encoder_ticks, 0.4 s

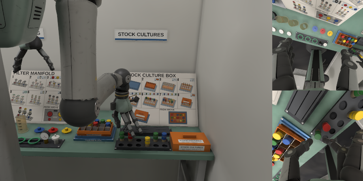R joints -17 -4 17 111 32 -94 97, 322 -366 83, 1 1 -100, -84 -54 -1, 25, tips 0 -22 145, 23 100 131, 0 21 147, -23 102 129. L joints 100 12 -106 98 -75 7 -94, 485 13 334, 0 0 -100, 0 -100 0, 126, tips 0 76 145, 23 -74 147, 0 -74 147, -23 -74 147. Torso joints 931. Base. Camera -487 -269 529, 93 -18 -32, -19 -98 1
1858,2002,2247,3309,2413,980,3154,25,0,-22,145,23,100,131,0,21,147,-23,102,129,3180,2188,841,3168,1196,2130,976,126,0,76,145,23,-74,147,0,-74,147,-23,-74,147,931,0,0,2048

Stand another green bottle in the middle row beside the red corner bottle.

1873,1974,2273,3261,2407,1030,3126,25,0,-22,145,23,104,128,0,21,147,-23,102,129,3180,2188,842,3169,1196,2129,977,126,0,76,145,23,-74,147,0,-74,147,-23,-74,147,931,0,0,2048
